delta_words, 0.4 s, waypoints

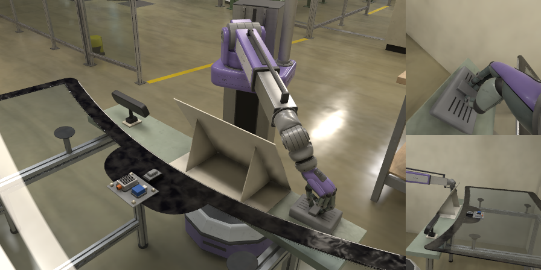R 360 761 810, -6 100 -7, 77 0 -64, 20, tips 15 27 121, 23 63 123, 6 63 122, -8 30 74, -17 31 65. Base. Camera 808, 0 53 85, 100 -1 0

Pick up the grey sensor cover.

R left 1 up 22 near 3 tipaway 0 close 15t503528489i498486496m499484493r500498494l500499494 B500500500
